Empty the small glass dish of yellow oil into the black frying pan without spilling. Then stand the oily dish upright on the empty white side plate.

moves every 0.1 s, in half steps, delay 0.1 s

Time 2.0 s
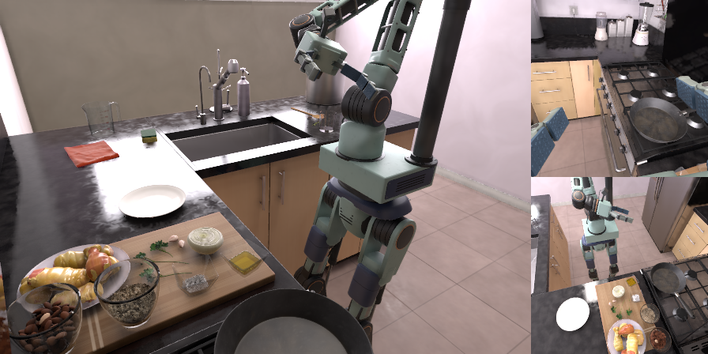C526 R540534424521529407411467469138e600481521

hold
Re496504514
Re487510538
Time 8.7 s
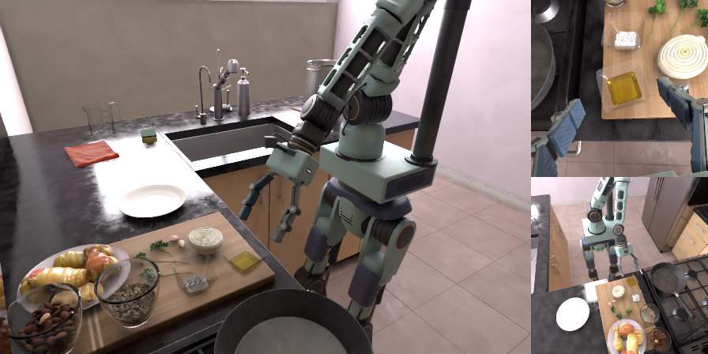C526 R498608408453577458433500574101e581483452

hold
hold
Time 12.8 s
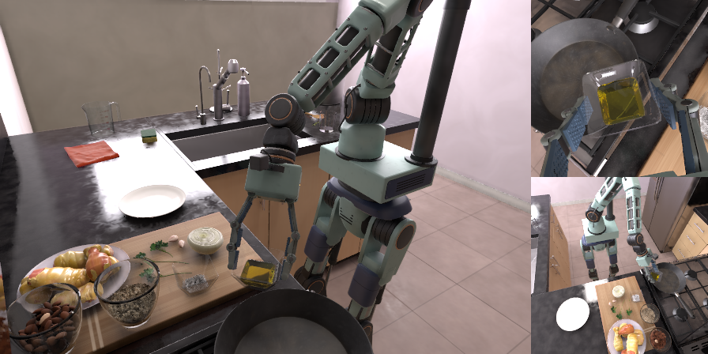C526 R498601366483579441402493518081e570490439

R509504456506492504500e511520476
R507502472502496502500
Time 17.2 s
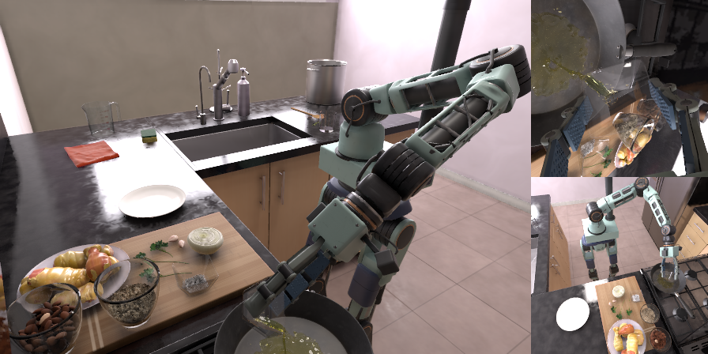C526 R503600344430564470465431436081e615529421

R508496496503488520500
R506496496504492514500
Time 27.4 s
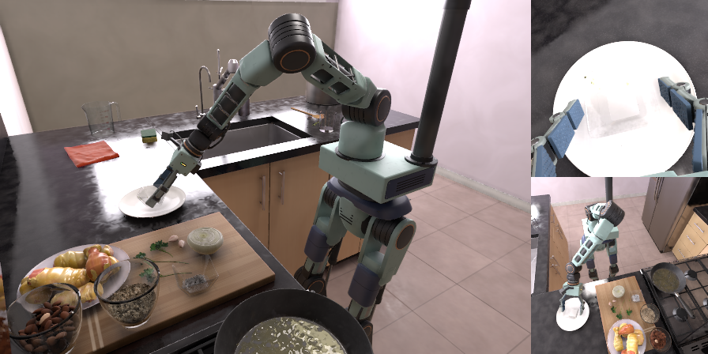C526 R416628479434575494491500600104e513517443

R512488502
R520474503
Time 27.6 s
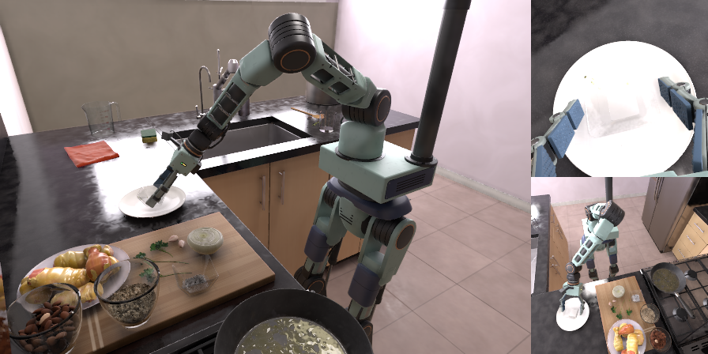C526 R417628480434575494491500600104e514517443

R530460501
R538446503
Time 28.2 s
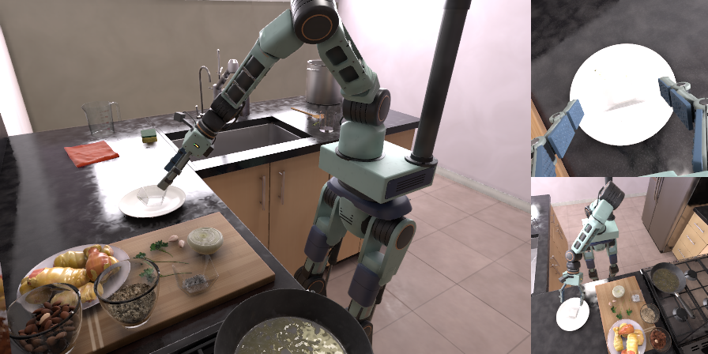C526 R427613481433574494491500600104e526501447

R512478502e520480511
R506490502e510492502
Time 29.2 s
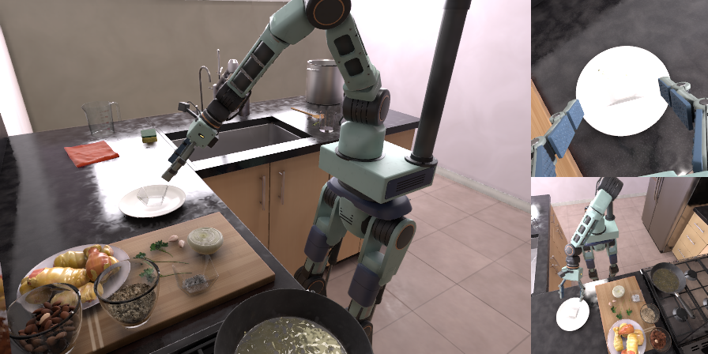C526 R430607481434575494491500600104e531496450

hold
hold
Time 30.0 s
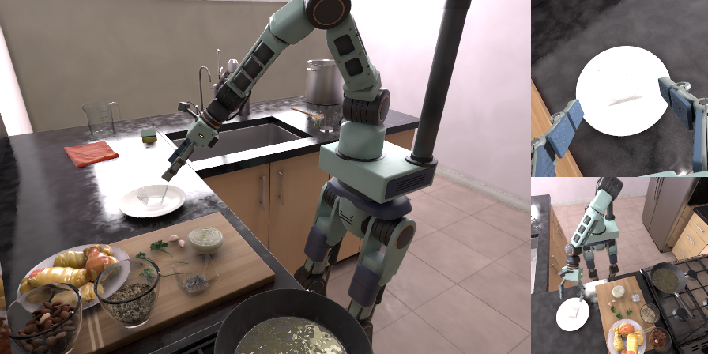C526 R430607481434575494491500600104e531496450

hold
hold
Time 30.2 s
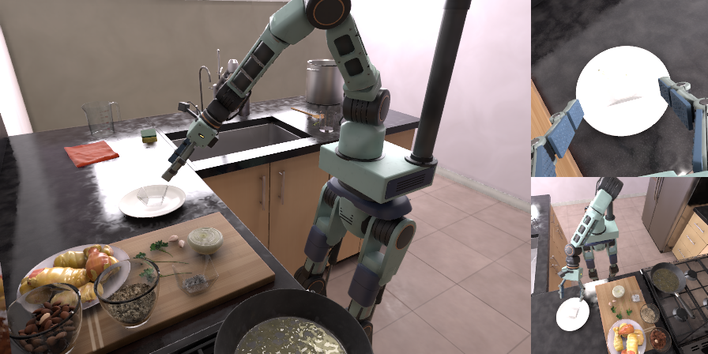C526 R430607481434575494491500600104e531496450

hold
hold
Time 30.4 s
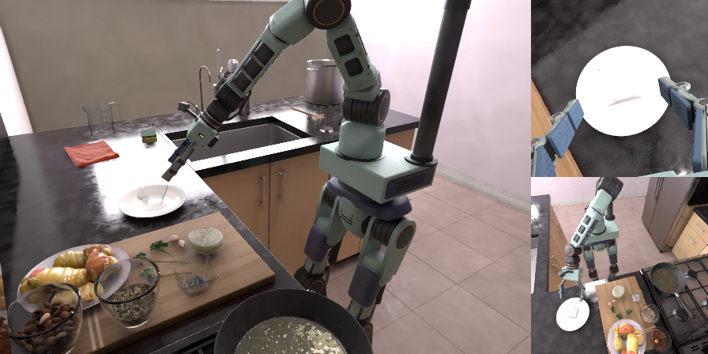C526 R430607481434575494491500600104e531496450

hold
hold
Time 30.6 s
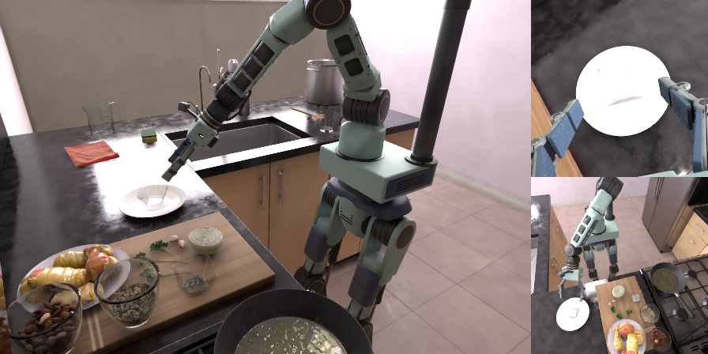C526 R430607481434575494491500600104e531496450

hold
hold
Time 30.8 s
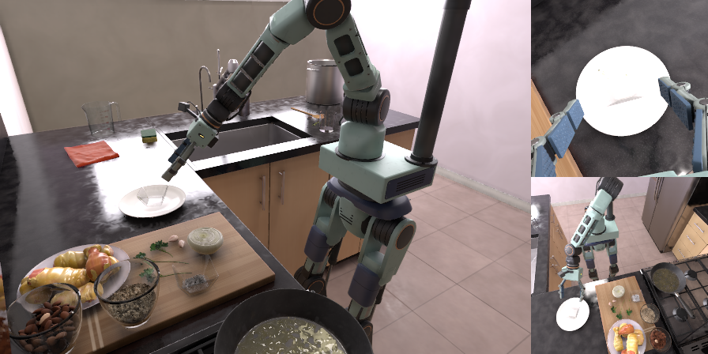C526 R430607481434575494491500600104e531496450

hold
hold
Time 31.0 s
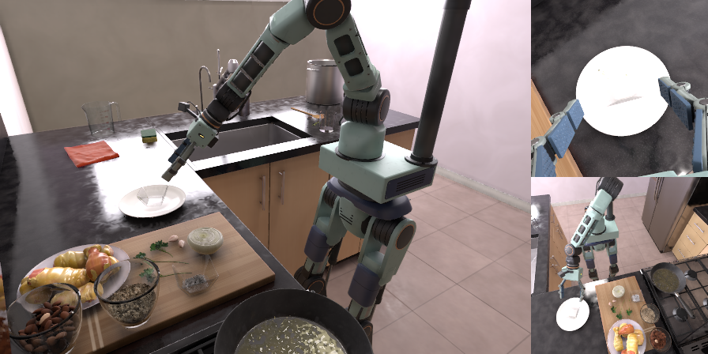C526 R430607481434575494491500600104e531496450

hold
hold
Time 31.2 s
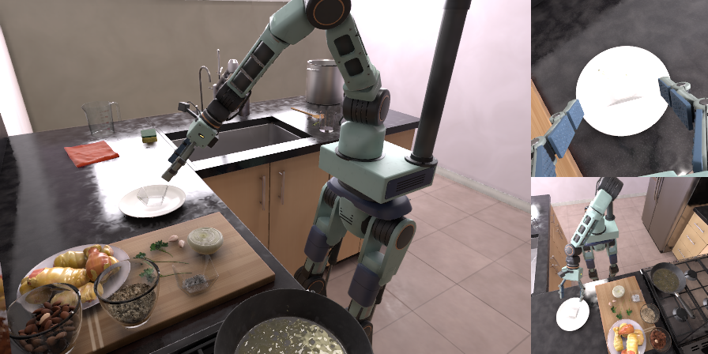C526 R430607481434575494491500600104e531496450

done
